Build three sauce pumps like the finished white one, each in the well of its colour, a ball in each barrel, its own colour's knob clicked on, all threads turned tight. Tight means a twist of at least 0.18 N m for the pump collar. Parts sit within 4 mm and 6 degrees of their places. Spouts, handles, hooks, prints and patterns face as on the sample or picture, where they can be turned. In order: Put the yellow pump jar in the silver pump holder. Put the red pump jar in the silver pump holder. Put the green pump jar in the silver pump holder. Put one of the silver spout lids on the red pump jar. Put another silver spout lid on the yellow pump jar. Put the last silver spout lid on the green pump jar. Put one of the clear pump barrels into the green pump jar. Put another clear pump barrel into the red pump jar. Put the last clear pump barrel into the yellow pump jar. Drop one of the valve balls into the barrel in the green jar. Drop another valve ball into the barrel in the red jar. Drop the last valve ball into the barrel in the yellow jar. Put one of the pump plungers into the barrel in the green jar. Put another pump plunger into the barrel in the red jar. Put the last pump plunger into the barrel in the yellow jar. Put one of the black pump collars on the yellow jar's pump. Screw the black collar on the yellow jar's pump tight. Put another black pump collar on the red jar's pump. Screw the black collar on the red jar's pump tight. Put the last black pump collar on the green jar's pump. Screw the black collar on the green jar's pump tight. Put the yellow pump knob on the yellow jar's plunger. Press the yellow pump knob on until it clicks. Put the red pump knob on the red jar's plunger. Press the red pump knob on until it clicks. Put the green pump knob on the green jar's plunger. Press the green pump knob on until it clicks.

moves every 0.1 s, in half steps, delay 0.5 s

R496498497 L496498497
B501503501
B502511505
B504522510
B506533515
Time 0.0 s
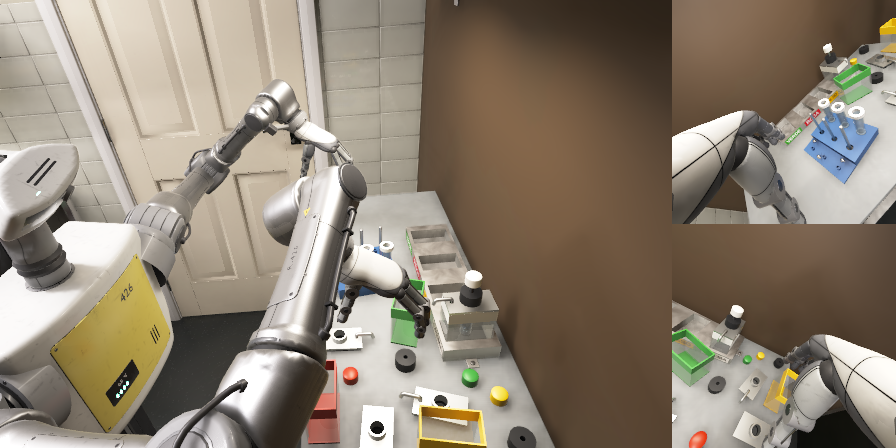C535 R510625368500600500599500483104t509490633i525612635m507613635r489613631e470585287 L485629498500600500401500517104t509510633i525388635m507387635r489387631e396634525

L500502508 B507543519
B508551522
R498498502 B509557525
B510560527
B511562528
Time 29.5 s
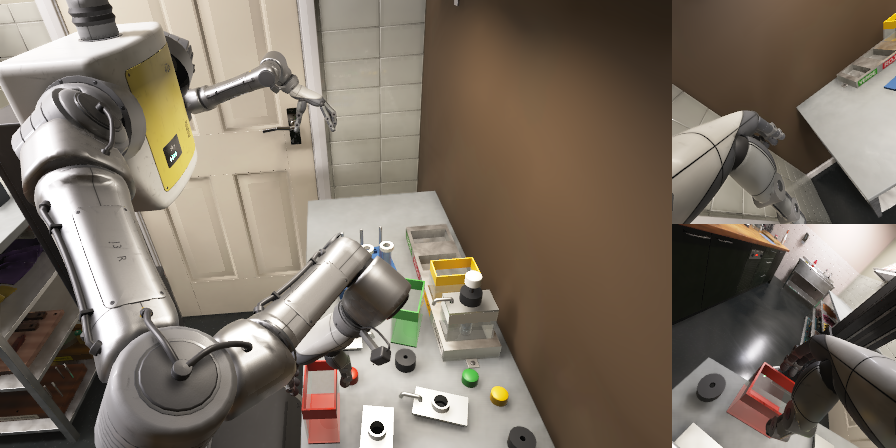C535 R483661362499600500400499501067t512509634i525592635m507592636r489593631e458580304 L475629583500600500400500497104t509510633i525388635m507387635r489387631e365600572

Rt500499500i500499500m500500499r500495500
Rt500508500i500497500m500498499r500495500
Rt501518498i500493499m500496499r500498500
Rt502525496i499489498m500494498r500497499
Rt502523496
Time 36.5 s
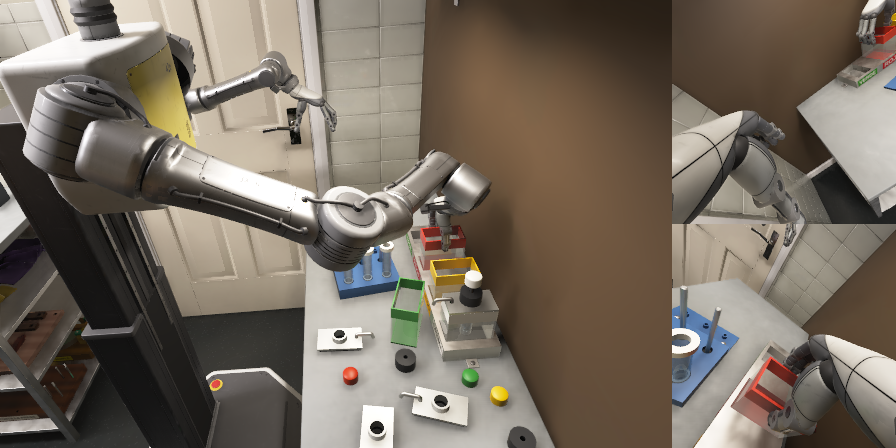C535 R556660463501600500495500600053t513515634i525584636m507584635r489584631e496590381 L475629583500600500400500497104t509510633i525388635m507387635r489387631e365600571

Rt499518498i499491499m500494499r500498500
Rt500506500i500497500m500498500r500499500
R498498498500498500500t500499500i500501500m500501500r500501500
hold
Ri500501500m500501500r500501500
Rt500499500i500501500m500501500r500501500
Rt500498500i500503500m500503500r500503500
Rt499494500i500508500m500507500r500508500
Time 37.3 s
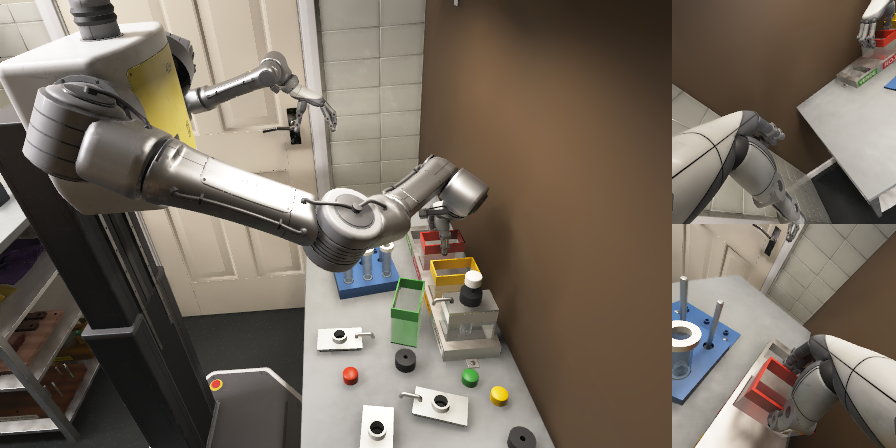C535 R556662463502600500495500600054t513514634i525584636m507584636r489584632e496591382 L475629583500600500400500497104t509510633i525388635m507387635r489387631e365600571

Rm500507500r500508500
Rt500497500
R496496498 L498498496
R496476498t500501500e508484494 L505500474
R498450496 L516504446498502500500t500499500i500501500m500501500r500501500
R495432482500506500500 L525506417496506500500t501496501i500504501m500505500r500505500
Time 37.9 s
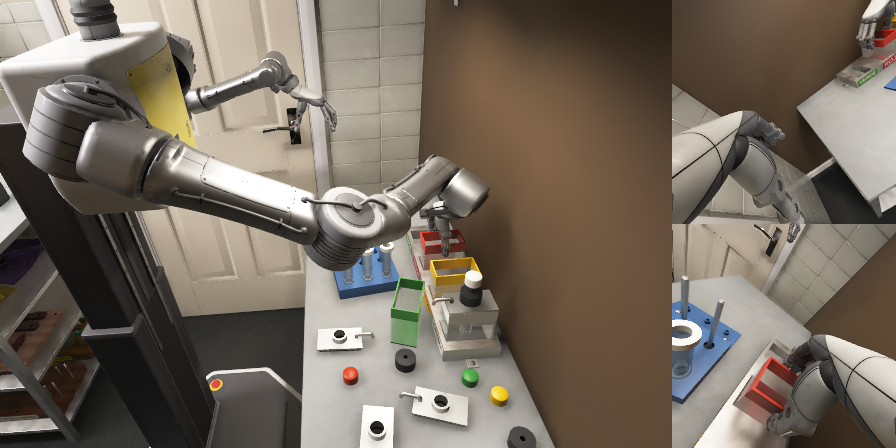C535 R556662463502600500494500600068t512508634i525592636m507592635r489592632e496591382 L475629583500600500400500497104t509510633i525388635m507387635r489387631e365600571

R487432464500512500500 L529510399494506500500t501493500i500507500m500508500r500508500
R482436437502516500500 L531510391494506500500t502491500i500510500m500510500r500510500
R477444417502520502500 L531510391494506500500t502490500i500510500m500510500r500510500
R471456403500522502500 L533508391494508500500t500496500i500501500m500502500r500505500e557544482
R469464399500522502500 L533510391494506500500t501478500i499512501m500507500r500505500
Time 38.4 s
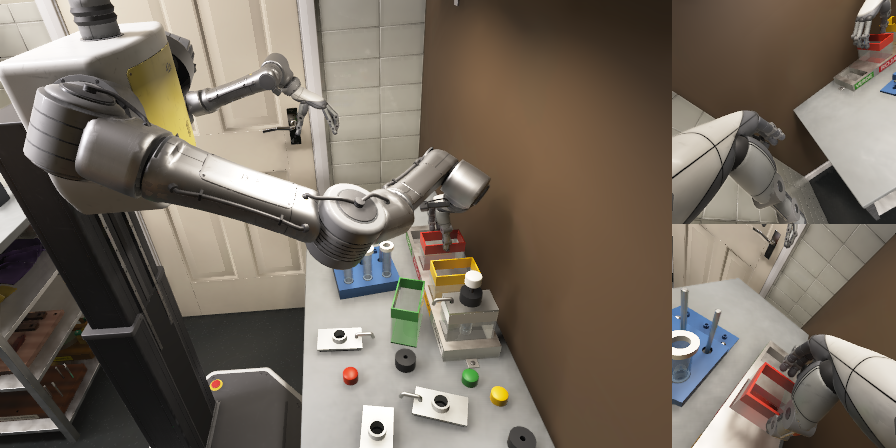C535 R556654462502600499496501600069t512508634i525594636m507593635r489594631e498587377 L478630574500600499400500498103t509508633i525389635m506389635r489389631e368603571

R469470397500522502500 L533512391492506500500t500498500i500502500m500502500r500502500
R471474395500522502500 L533512393492506500500t500500499i500502500m500504500r500503500
R471476395500522502500 L533510393494508500500t499507499i501498499
R469478393500522502500e449482406 L531510393494508500500t500502500
R469480393500522502500e447478412 L531510391494506500500
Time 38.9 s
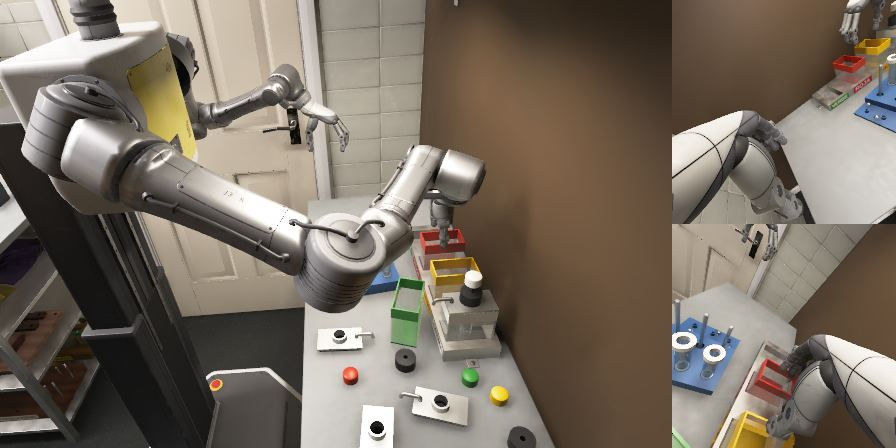C535 R550641442502600500513500599069t512508634i525594636m507593635r489594631e493584349 L487633546499600494400499504077t511494634i525401636m506400635r489401631e380613566

R469482395500522502500e443476416 L533510391494506500500
R469484395500522502500 L533510393494506500500
R469482395500520502500 L533512395492506500500
R469482397500520502500 L533512395492506500500
R469482397500522500500 L533512393494508500500
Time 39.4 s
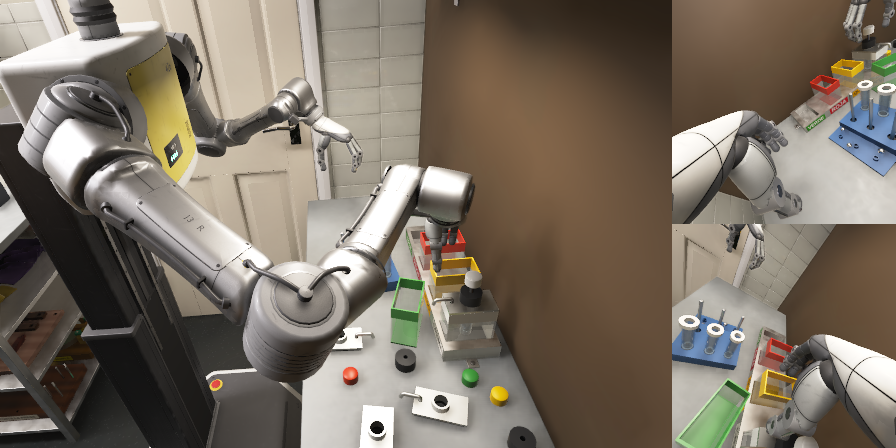C535 R543635415502600499533500594069t512508634i525594636m507593635r489594631e480581324 L496637519498599488400499510073t511494634i525404635m506404635r489404631e397624558

R471482397500522500500 L531510393494508500500
R471482397500522502500 L531510393494506500500
R469482397500522502500 L533512395494506500500
R469482399500522502500 L533512395494506500500
R473484413500518500500 L533510397492506500500
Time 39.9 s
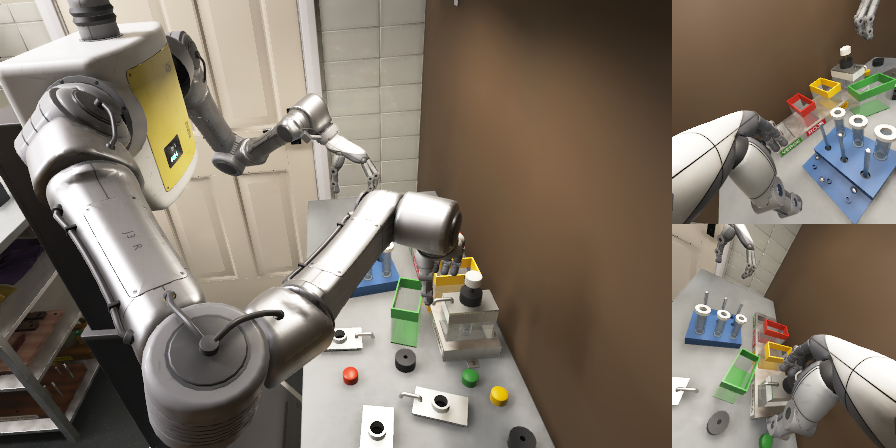C535 R535631388501600500550500586069t512508634i525594636m507593635r489594631e462574304 L505640491497599483401500515073t511494634i525404635m506404635r489404631e415633543

R478486433500514500500 L533510397492506500500
R487490462 L533512397494506500500
L533514397494506500500e558490450
L533514397494506502500e567480470
L535516399492506502500e573472478
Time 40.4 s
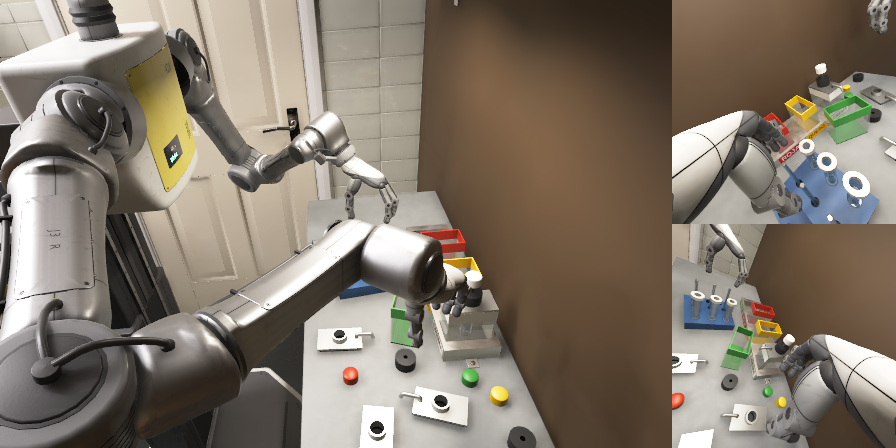C535 R528627362501600500566499575069t512508634i525594636m507593635r489594631e443561291 L514643463495598479402500521073t511493634i525404635m506404635r489404631e430637525

L533516399492506500500e577466480
R496498502 L531518399492506500500e583458485
L527522415494504500500e578456492
L520524437494502500500e556464490
L511516466
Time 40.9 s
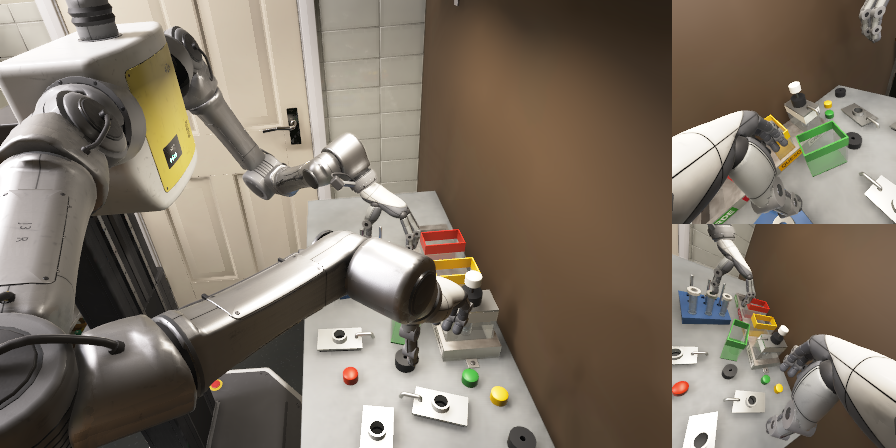C535 R527626357500600500568500573069t512508634i525594636m507593635r489594631e440557289 L523647435492596475404499526073t511493634i525404635m506404635r489404631e445634513

hold
L498500504498500500500
hold
hold
hold
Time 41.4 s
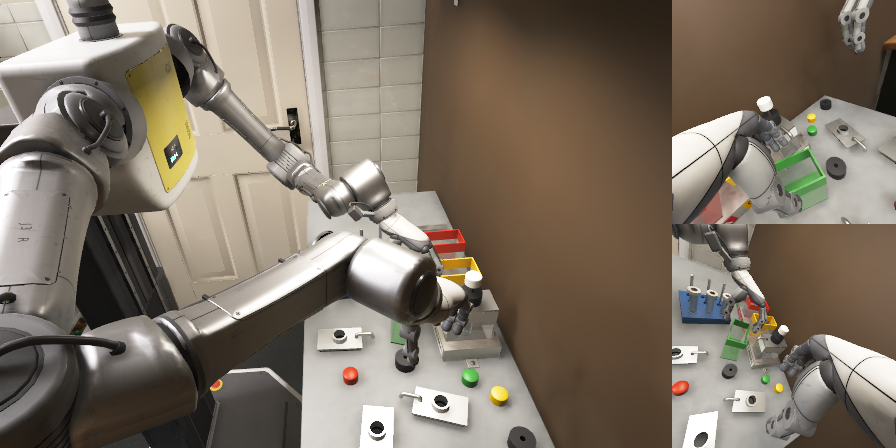C535 R527626357500600500568500573069t512508634i525594636m507593635r489594631e440557289 L529653415491595471405500530073t511493634i525404635m506404635r489404631e461625509

hold
R498498506 L498498504
hold
hold
hold
R498498502 L498520504
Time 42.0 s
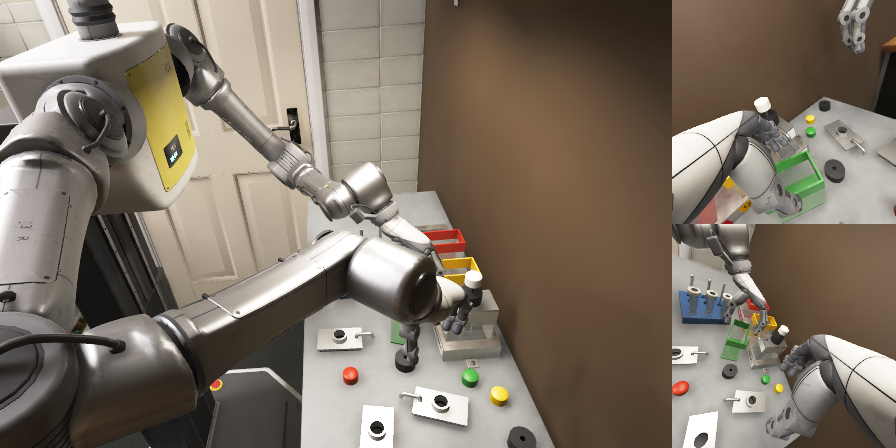C535 R527626357500600500568500573069t512508634i525594636m507593635r489594631e440557289 L529653415490595471405500530073t511493634i525404635m506404635r489404631e461625509

L500540504t500498500i500503500m500502500r500502500
L498550504t501495500i500506500m500505500r500505500
L498544502m500505500r500505500
L498526502t501496500i500506500m500505500r500505500
L498508502t501496500i500505500m500505500r500505500
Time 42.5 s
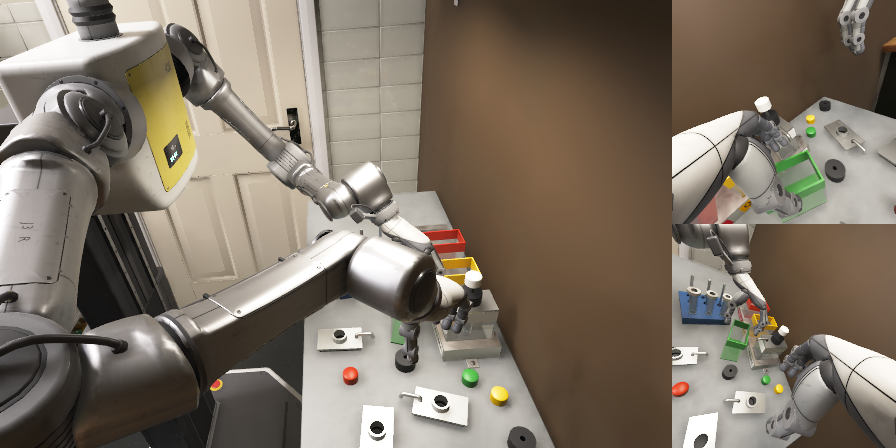C535 R527626358500600500568500573069t512508634i525594636m507593635r489594631e440557290 L529654415491595471405500530073t511493634i525404635m506404635r489404631e460625509

Lt501496500i500505500m500505500r500505500
Lt501496500i500505500m500505500r500505500
Lt501496500i499500500m500505500r500505500
Lt500500501i499500500m500501500r500505500
Lt500492500i500504500m500501500r500501500
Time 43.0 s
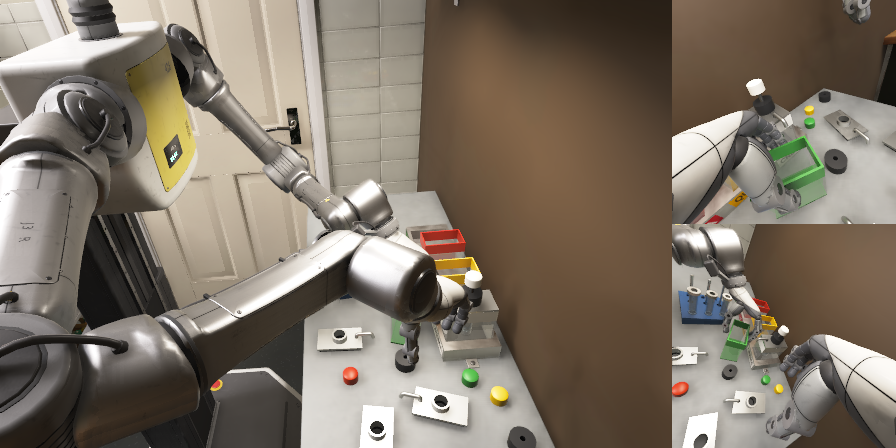C535 R527626358500600500568500573069t512508634i525594636m507593635r489594631e440557290 L529663415490595471405500530060t512488634i525413635m506411635r489411631e457628509

Lt501482498i500509499m500503499r500502500
Lt502476496i499512499m500506499
Lt501478496i499512498m500506498r500503499
Lt502477496i499514498m500508498r500504499
Lt501477496
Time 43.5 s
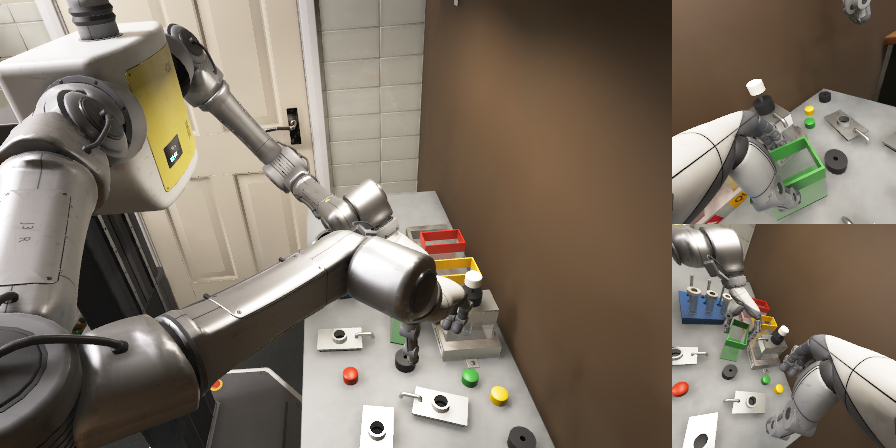C535 R527626358500600500568500573069t512508634i525594636m507593635r489594631e440557290 L529663415490595471405500530055t513486634i525415635m506415636r489415632e457628509

Lt502477496r500503500
Lt502477496
Lt501477496
Lt501477496
L498480502500502500500t501477496
L498452502500506500500t501477496
L500420502500514498500t501477496e543468519
L500400504500524500500t501477496
L502388508500530500500t501477496
L502384510500532500500t501477496
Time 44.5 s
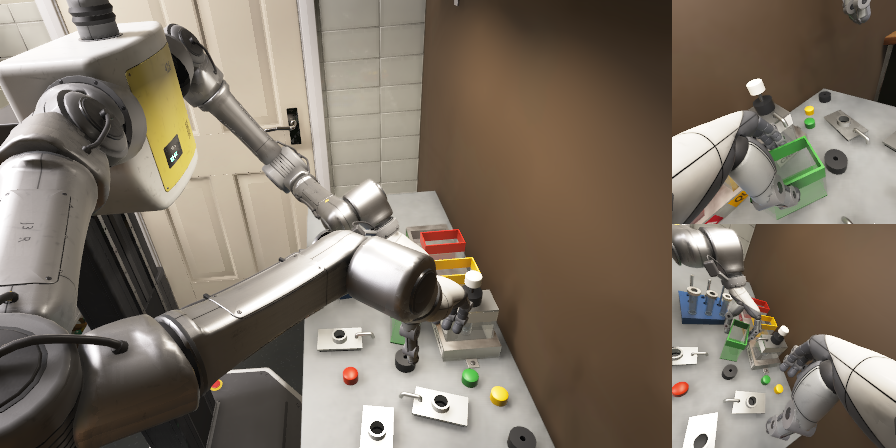C535 R527626358500600500568500573069t512508634i525594636m507593635r489594631e440557290 L529662415490595471405500530053t513484634i525416635m506415635r489415631e457627509

L504388516500530500500t501477496
L507398526500528502500t501477496
L513424542500526502500t501477496
L518460559500524500500t501477496
L526490577498524500500t501477496
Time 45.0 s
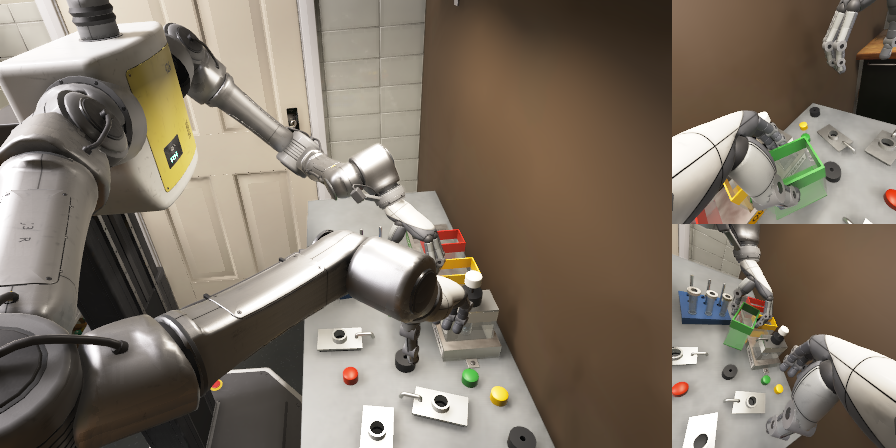C535 R527626358500600500568500573069t512508634i525594636m507593635r489594631e440557290 L530638416486595473413500548053t513484634i525416635m506415635r489415631e470616515

L531506595498528502500t501477496
L535508605500530502500t501477496
L535510607500530500500t501477496m500507499
L535510605500530500500t501477496
L535510605500530500500t501477496
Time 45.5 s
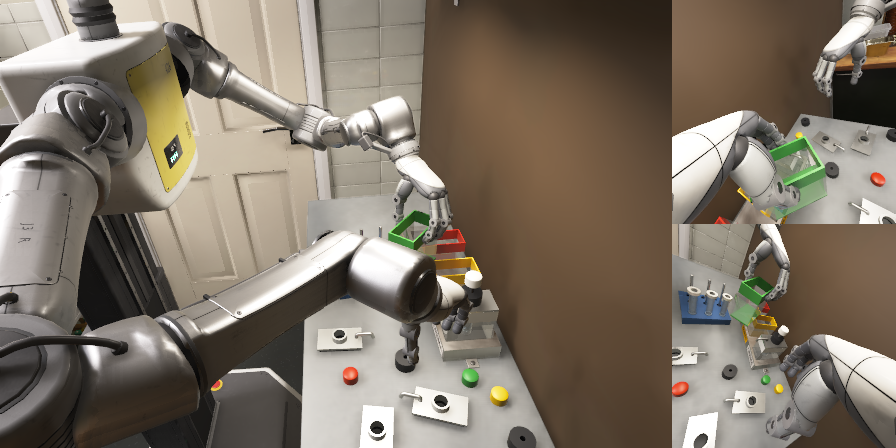C535 R527626358500600500568500573069t512508634i525594636m507593635r489594631e440557290 L534624428480595477426500567053t513484634i525416635m506415635r489415631e478604527

L535510605500530500500t501477496
L535510607500532500500t501477496
L535510605500532500500t501477496
L535510605502530500500t501477496
L531514597502528500500t501477496
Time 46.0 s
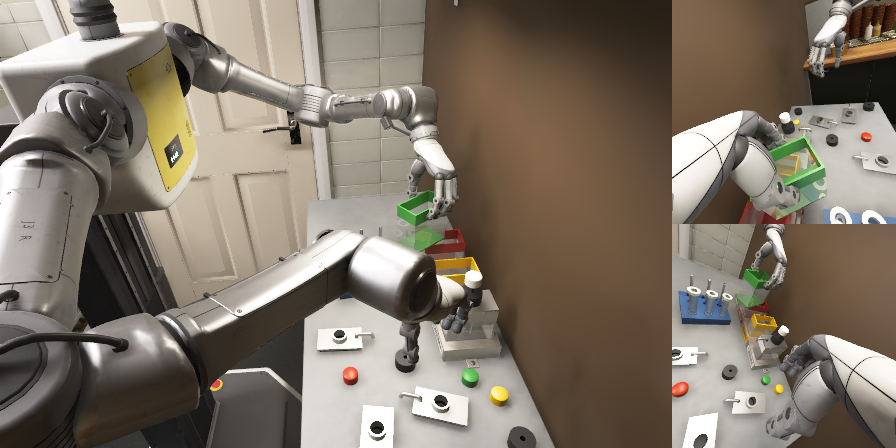C535 R527626358500600500568500573069t512508634i525594636m507593635r489594631e440557289 L543627455474595483447500585053t513484634i525416635m507415635r489415631e478594542

L525522585500526498500t501477496
L520544565500528498500t501477496
L498498502500500500500t501477496
Lt501477496r500504499
Lt501477496
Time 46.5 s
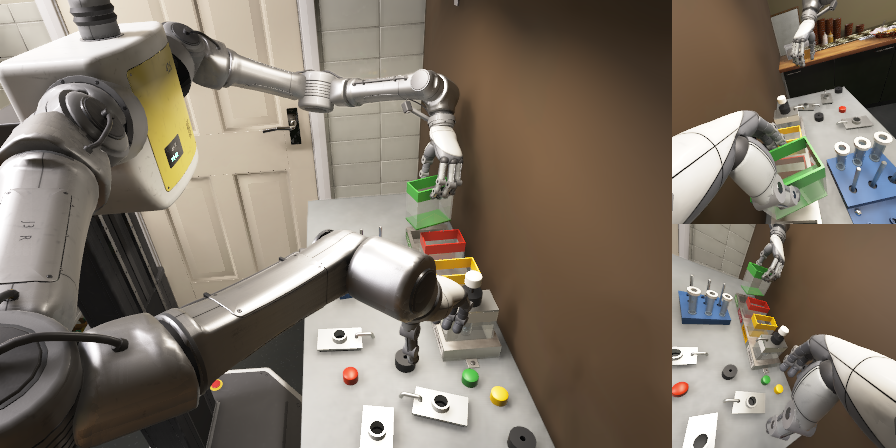C535 R527626358500600500568500573069t512508634i525594636m507593635r489594631e440557289 L552631481470595491471500596053t513484634i525416635m507415636r489415631e482586544

Lt501477496
Lt501477496r500503500
Lt501477496
L500500506500490500500t501477496
L502502510500476500500t501477496
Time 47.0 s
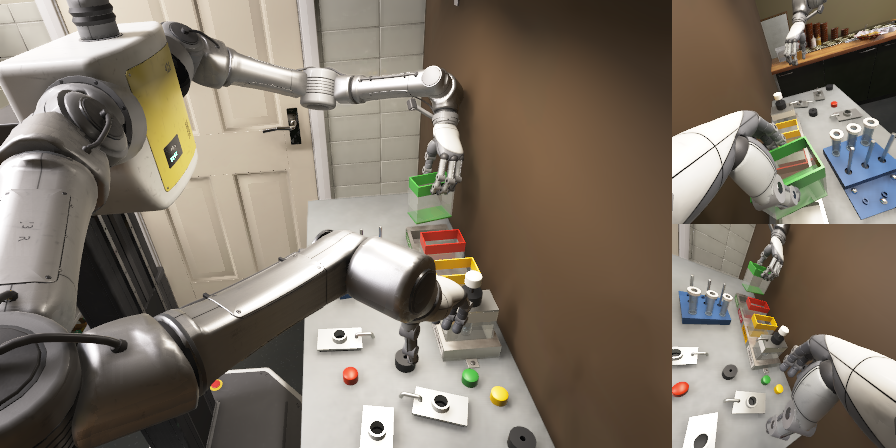C535 R527626358500600500568500573069t512508634i525594636m507593635r489594631e440557290 L553631484470595491475501597053t513485634i525416635m507415636r489415631e483585543

L502504514500466498500t501477496
L500502514500462498500t501477496
L500502514500460500500t501477496
L500502510500460500500t501477496
L502502510500460500500t501477496
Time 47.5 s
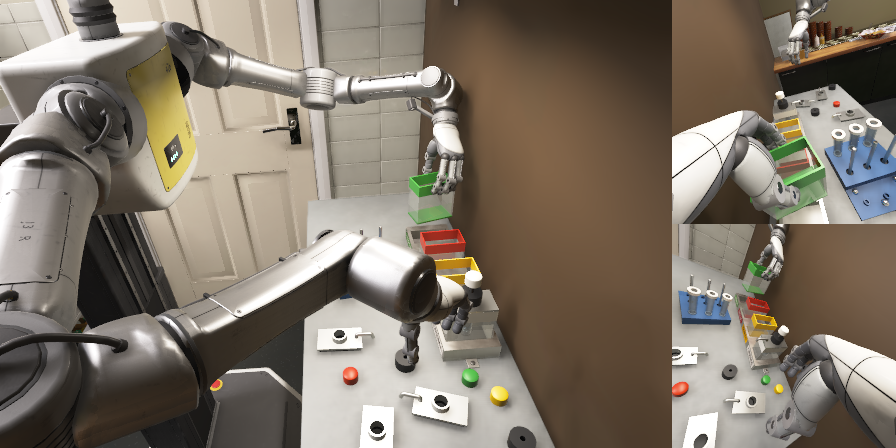C535 R527626358500600500568500573069t512508634i525594636m507593635r489594631e440557290 L554632485470595489467500594053t513485634i525416635m507415636r489415631e481586545

L502502510500460498500t501477496
L502502510500462498500t501477496
L500502510500462498500t501477496
L500504510498462500500t501477496
L500506508498460500500t501477496
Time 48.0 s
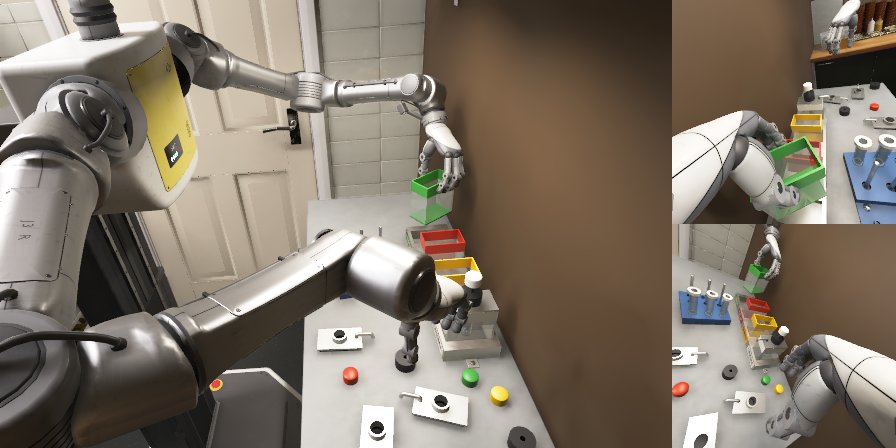C535 R527626358500600500568500573069t512508634i525594636m507593635r489594631e440557289 L555633487476595480437500577053t513485634i525416635m507415636r489415632e472591553

L500506508500460500500t501477496
L498506506500462500500t501477496
L498506506500462500500t501477496
L498508504500460500500t501477496
L496510504502460500500t501477496
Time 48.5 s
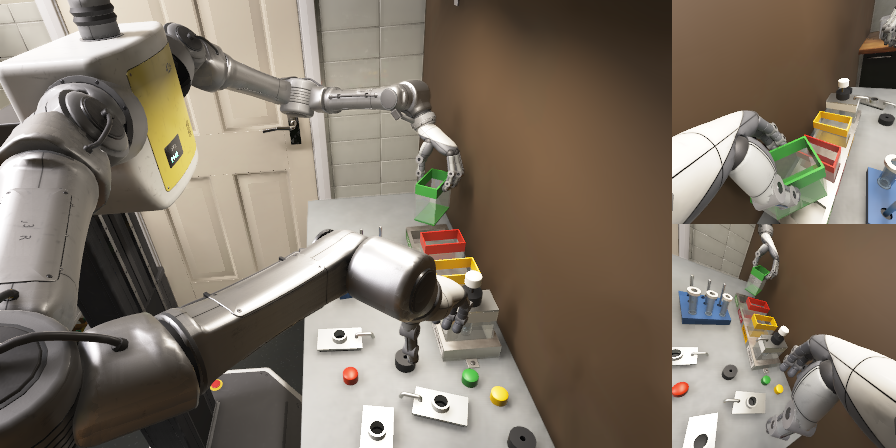C535 R527626358500600500568500573069t512508634i525594636m507593635r489594631e440557289 L556634489484595473414501551053t513485634i525416635m507415636r489415631e465596557

L496508504502462500500t501477496r501504499
L496508504500462500500t501477496
L498508504500462500500t501477496
L498508502500460500500t501477496r500503500
L498508502502460500500t501477496
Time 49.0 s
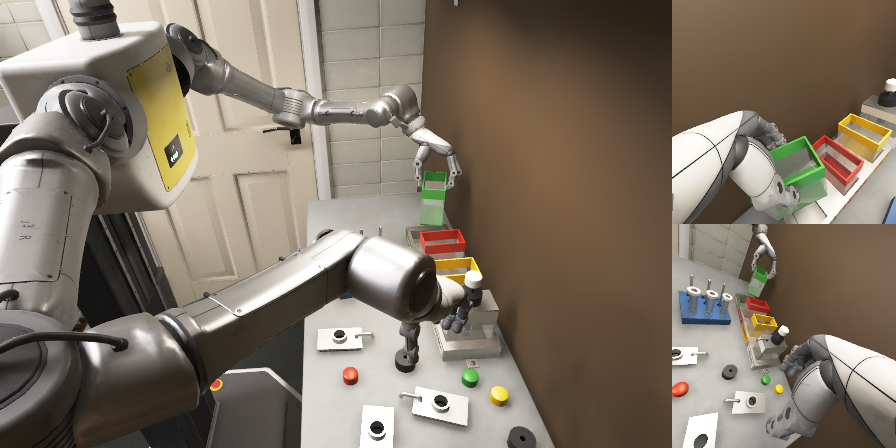C535 R527626358500600500568500573069t512508634i525594636m507593635r489594631e440557289 L557637490495595469402500518053t513485634i525416635m507415636r489415632e459604556

L496510502502462500500t501477496
L496508502500462500500t501477496
L496510502500462500500t501477496
L496508500502462500500t501477496
L496508500502462500500t501477496
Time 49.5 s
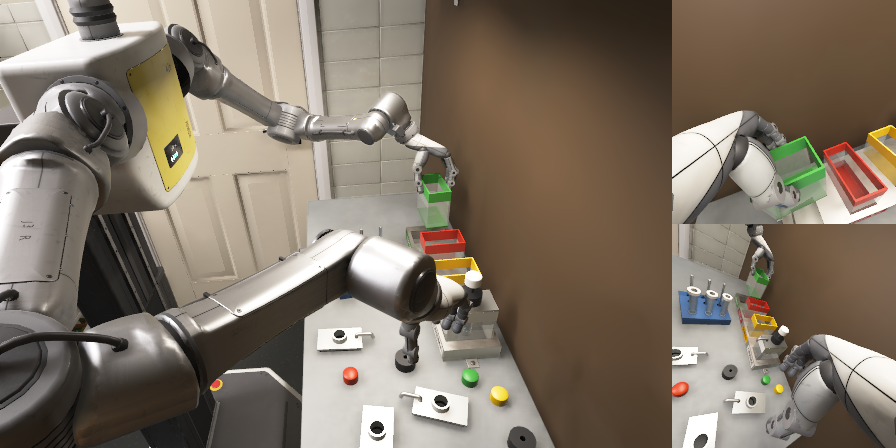C535 R527626358500600500568500573069t512508634i525594636m507593635r489594631e440557290 L557639491505595469402500483053t513485634i525416635m507415636r489415631e455613548

L496510500500460500500t501477496
L498510500500460500500t501477496e509514456
L498508500500462500500t501477496
L498508500502462500500t501477496
L496508500502462500500t501477496
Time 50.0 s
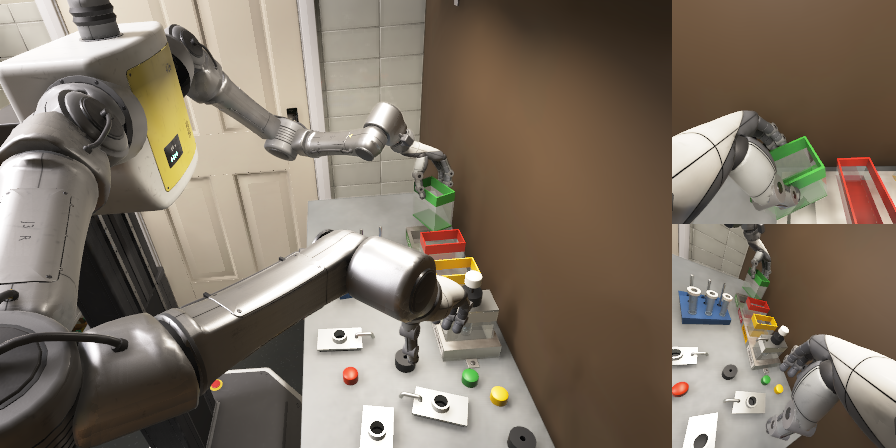C535 R527626358500600500568500573069t512508634i525594636m507593635r489594631e440557290 L557642492515595473413500450053t513485634i525416635m507415636r489415632e454620538

L496508500500460500500t501477496
L496510500500460502500t501477496
L498510500500462502500t501477496
L498508500500462500500t501477496e521498457
L498508500500462500500t501477496
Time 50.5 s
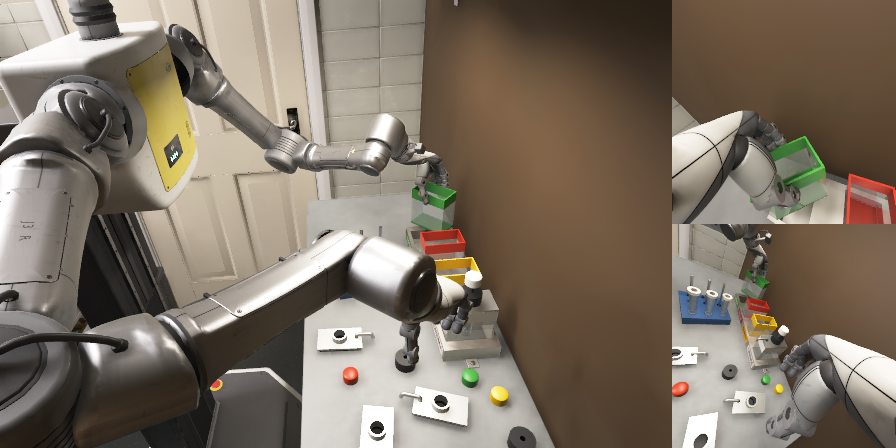C535 R527626358500600500568500573069t512508634i525594636m507593635r489594631e440557290 L557644492524595480436500423053t513484634i525416635m507415636r489415632e456624526

L496508500502462500500t501477496
L496510500500460500500t501477496
L498510498500460500500t501477496
L498512498500462500500t501477496
L496514500500466500500t501477496
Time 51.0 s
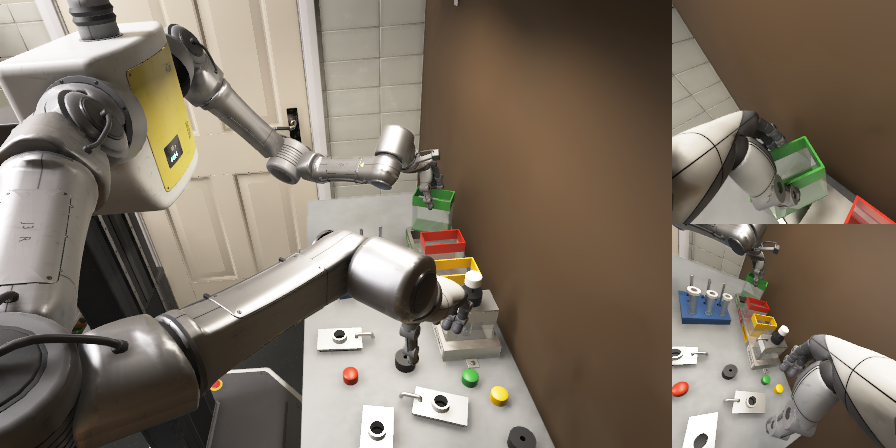C535 R527626358500600500568500573069t512508634i525594636m507593635r489594631e440557290 L557647492529595489466500406053t513484634i525416635m507415636r489415632e460625514

L496510502500478500500t501477496
L498502502500490500500t502477496
Lt502477496
Lt502477496
Lt502477496
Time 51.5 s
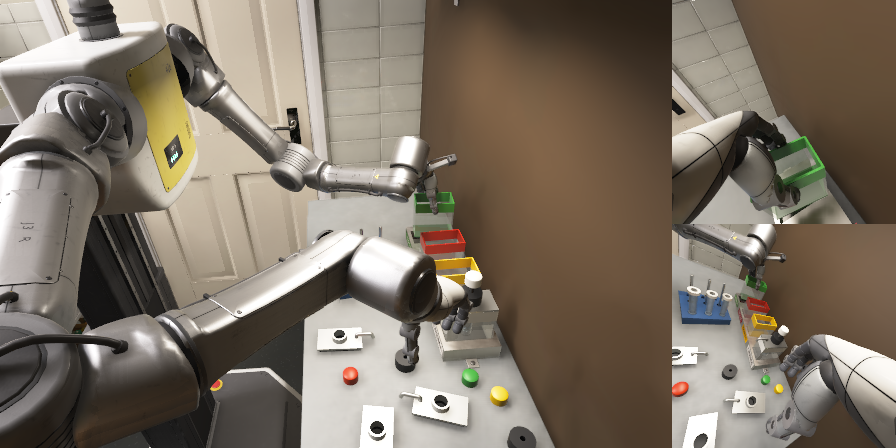C535 R527626358500600500568500573069t512508634i525594636m507593635r489594631e440557290 L557651491531595499499500400053t513485634i525416635m507415636r489415632e464624502

L496502500508502502500t502477496
L494508498516504502500t502477496
L494512498514504502500t502477496
L498510500t502477496
L502504498500500500500t502477496
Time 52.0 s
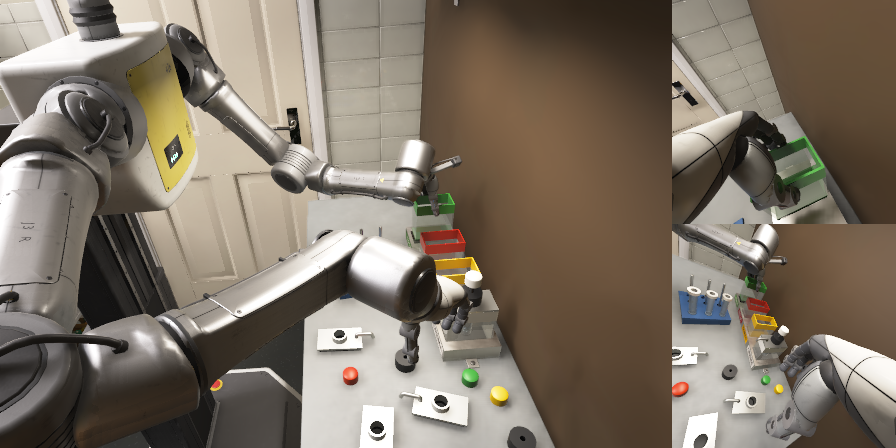C535 R527626358500600500568500573069t512508634i525594636m507593635r489594631e440557290 L557652492531595501504500400053t513484634i525416635m507415636r489415632e464623500

L508500494t502477496
L506500494496500498500t502477496e512490498
L500500502494500496500t502477496
L494504510492500494500t502477496i498514498
L490508512490500494500t502477496
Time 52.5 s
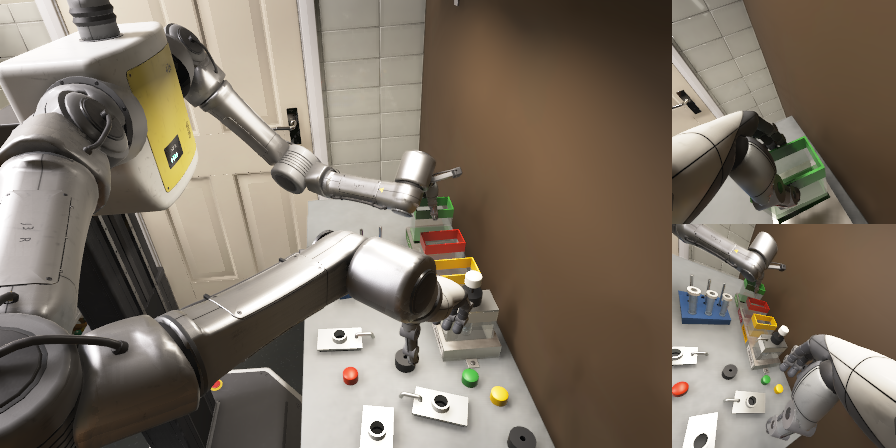C535 R527626358500600500568500573069t512508634i525594636m507593635r489594631e440557290 L557654491529595508502508400053t513484634i525416635m507415636r489415631e465623499

L492506510t502477496
Lt502477496
Lt502477496
Lt502477496
Lt502477496
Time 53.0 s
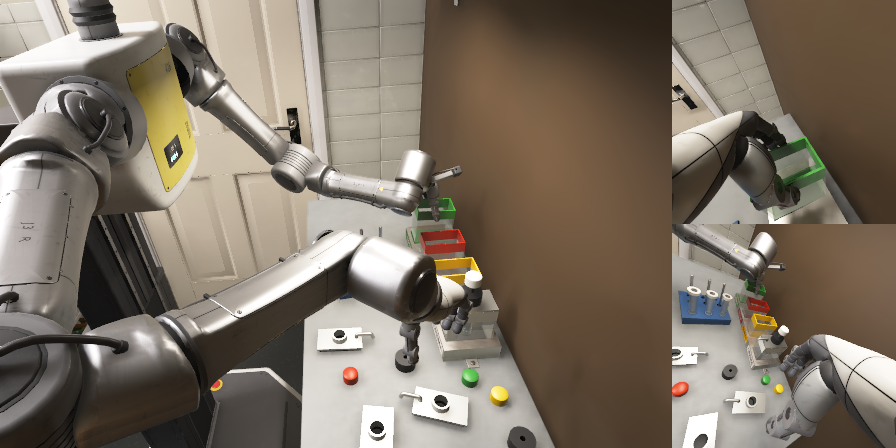C535 R527626358500600500568500573069t512508634i525594636m507593635r489594631e440557290 L558655491532595504502503400053t513484634i524416635m506415635r489415631e464624501

L496508504t502477496
L494520504498502498500t502477496
L494528504498502496500t502477496
L494524506t502477496
L496516504t502477496
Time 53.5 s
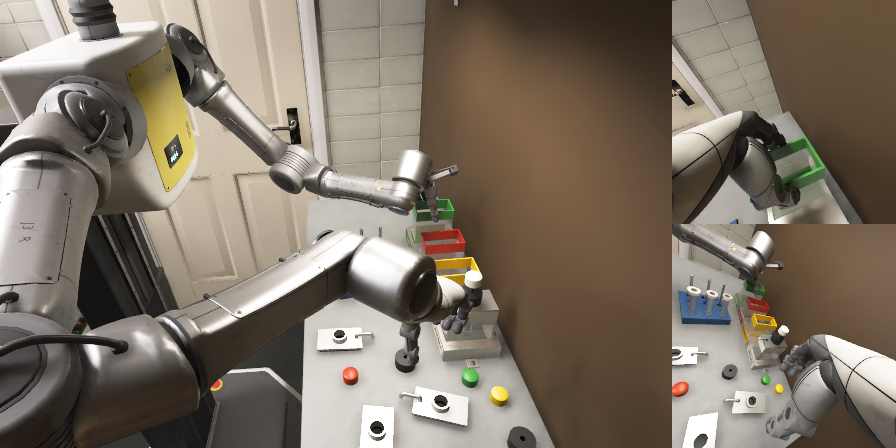C535 R527626358500600500568500573069t512508634i525594636m507593635r489594631e440557290 L557656491533594503502502400053t513484634i524416635m506415636r489415631e463624502

Lt502477496
Lt502477496
Lt502477496
Lt501480497i500512499m500506499
Lt500492499i500505499m500503499r500501500
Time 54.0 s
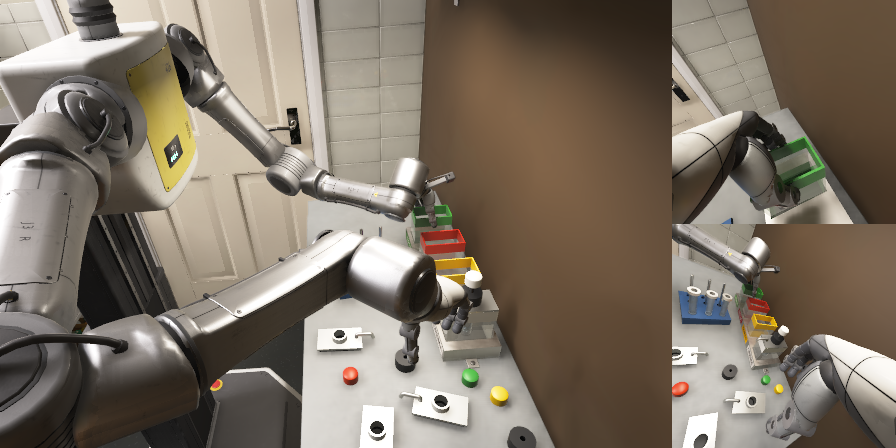C535 R527626358500600500568500573069t512508634i525594636m507593635r489594631e440557290 L557662492534594502502501400053t513484634i524416635m506415636r489415632e460626502

Lt500501500i499500500m500499500r500499500
Li499499500
Lm500499500r500499500
Lt500501500i500499500m500499500r500499500
Lt500502500i500498500m500498500r500497500
L498498502500498500500t499505500i500494500m500494500r500494500
Lt499506500i501493500m500493500r500493500
L498498502t499504500
Lt500501500
Rt500498500i500502500m500501500r500499500
Rt499493501i500508501m500506501r499486497 Lr499499500
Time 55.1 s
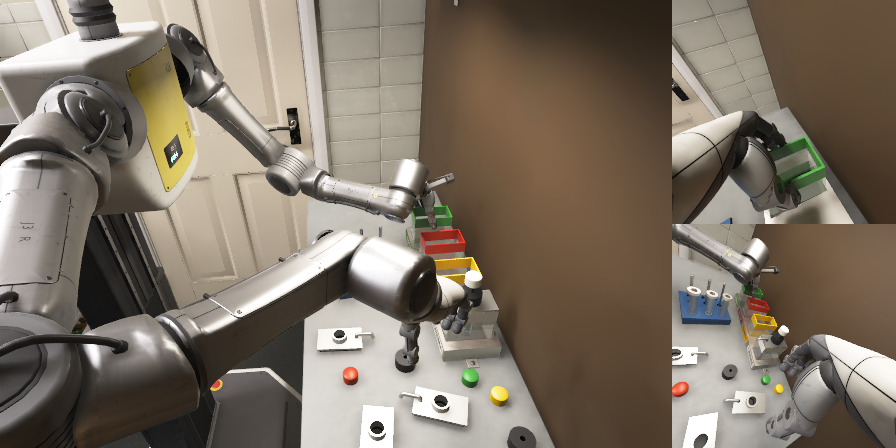C535 R527626358500600500568500573069t512508634i525594636m507593635r489594631e440557290 L557662492534594502502501400061t512489634i524412636m507411636r489411632e460626502

Rt498487500i500511501m500512500r499461480
Rt498485499i500515499m500516500r500452454
Rt498489498m500513499r501468448
Rr501490463
Rr501501486
Rr501500495
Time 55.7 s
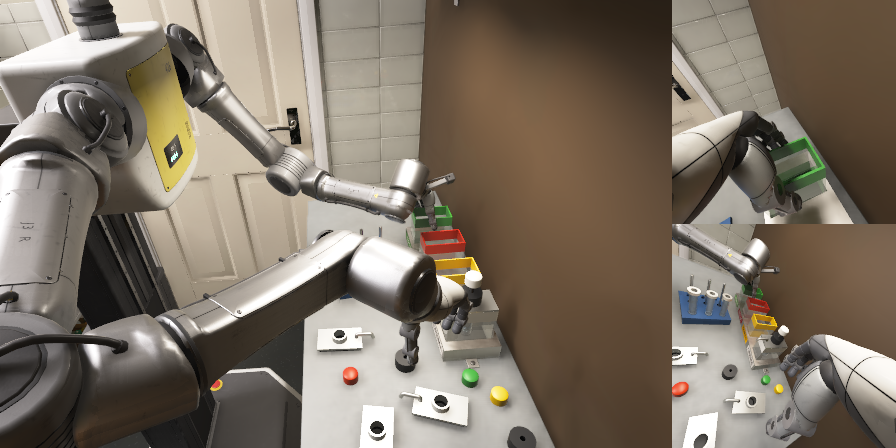C535 R527626358500600500568500573079t511503635i525600636m507597636r488584630e440557290 L557662492534594502502501400070t512492634i525406636m507406636r489406632e461626502

Rt501504501i500499500m500498500 L498496502
R500508504t501507501i500496500m500495500 L498474502500502500500
R504522506t502510500i500493500m500492500 L498448502500504500500
R506538508t502510500i500491500m500490500 L496440506500516502500
R508546510t502510500i500490500m500489500 L494450510500528504500e499498542
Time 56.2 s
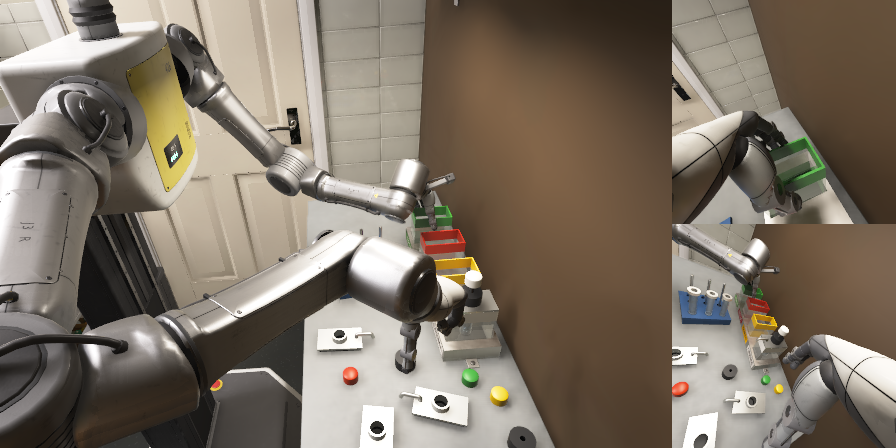C535 R527626358500600500568500573104t509490633i525612635m507612635r489544573e440557290 L557662492534594502502501400070t512492634i525406636m507406636r488406632e461626502

R510552510t502510500i500490500m500489500 L490462514500536506500
R510556512t502511500i500490500m500489500 L488466516500538506500
R510558512t502511500i501490500m500489500 L485470518500540506500
R512558510t502511500i501489500m500489500 L483472519502540504500
R512558510500498498500i500489500m500494500 L483474521502538504500
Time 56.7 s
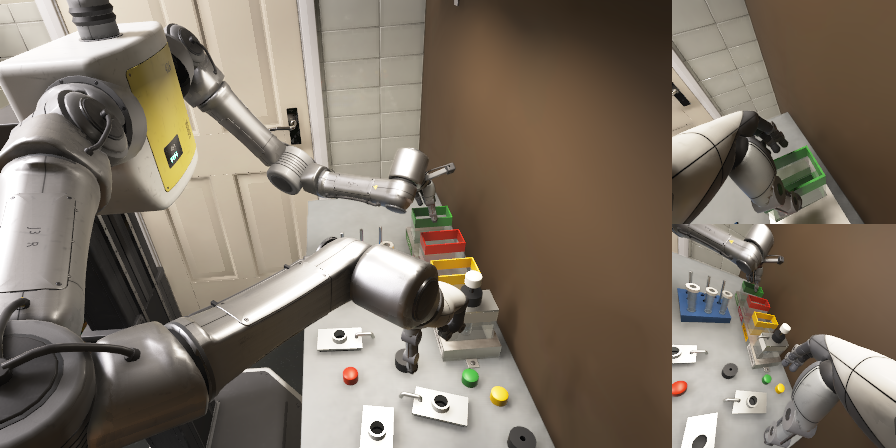C535 R529632358500600500568500573084t511502634i525602635m507602635r490543571e442563291 L556653492533594500495501400070t512492634i525406636m507406636r488406632e461625506

R512556510t500503500i499498500 L481478521502538506500e486492560
R512556512t500497500i500499500m500499500 L481478523502538506500e486488564
R512558512498500500500t500500501i500498500m500496500 L479478525502538506500
R512558510t500504500m500498500 L479480525502538504500
R512556510t501514498i499493499m500494499r500500497 L479482523504540504500
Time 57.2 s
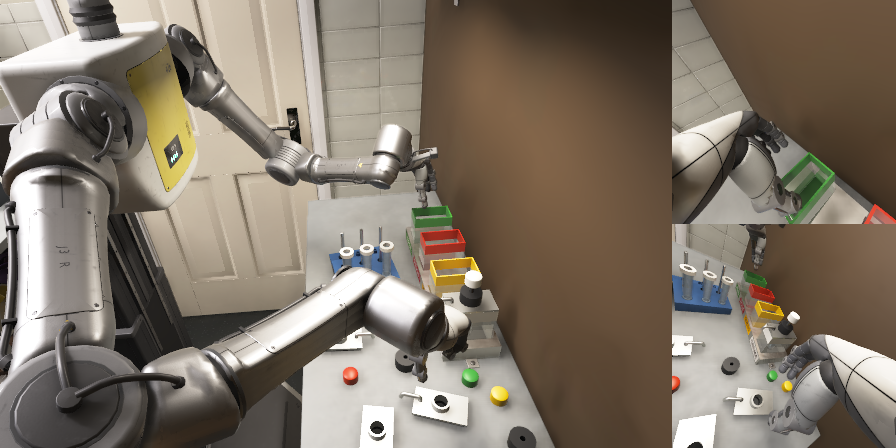C535 R532647361500600500568500573050t513519634i526585635m507585635r490543571e445575295 L553645496527596490461501408070t512492634i525406636m507406636r488406632e456626520

R510552510t500501500i500499500m500499500r499500500 L479482523504538504500
R510548510r500500501 L477484525504538504500
R508538508500498498500 L477484525504538504500
R504528506 L477484525504538504500e480472561
R500514502 L477484525504538502500
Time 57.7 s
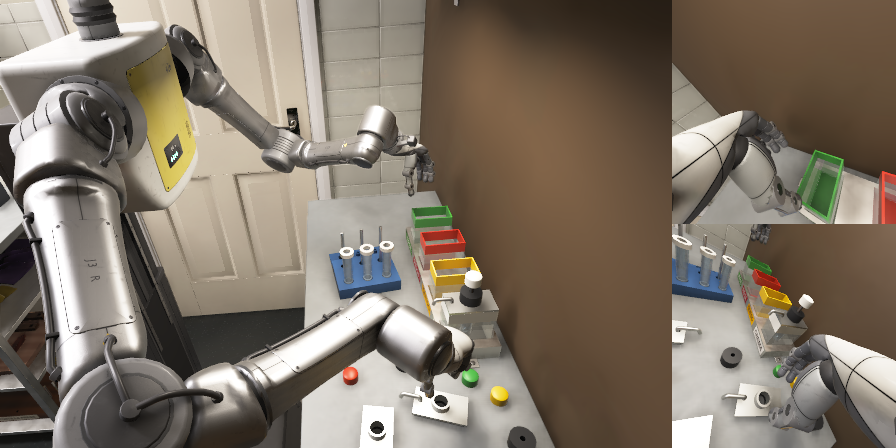C535 R536662363500600500567500574043t514522634i525580635m507581635r490543571e449585301 L548640501518597485432501426070t512492634i525406636m507406636r488406632e451623536

L477486525504538502500
L477486525504538502500
L477488525504538502500
L477488523504538502500
L477486523504538502500
